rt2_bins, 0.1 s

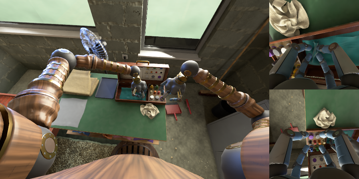R 491 -211 1039, -1 14 -99, 71 70 9, 60, tips 0 -40 179, 40 0 179, 0 40 179, -40 0 179. L 577 -23 877, -11 -22 -97, -51 85 -14, 28, tips 0 24 178, 25 0 179, 0 -24 179, -24 0 179. Camera 105 1 1709, 53 4 -85, 7 -100 0

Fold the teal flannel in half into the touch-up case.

0 128 128 128 128 128 128 176 128 128 128 128 128 128 128 128 128 128 128 128 128 128 128 128 128 128 229 128 127 129 127 128 128 128 130 128 130 128 128
